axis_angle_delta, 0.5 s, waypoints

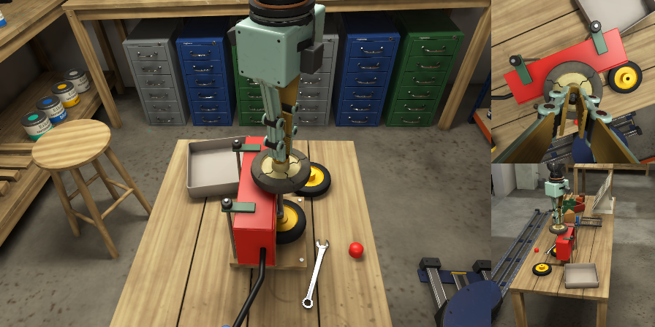R 770 -60 1036, 0 0 -100, -50 -87 0, 12. Base. Camera 764 428 1453, 11 -72 -69, -99 -9 -7

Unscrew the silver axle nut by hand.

position: 0.0 0.0 0.2; gripper: 2.2
base: 0.0 0.0 0.0
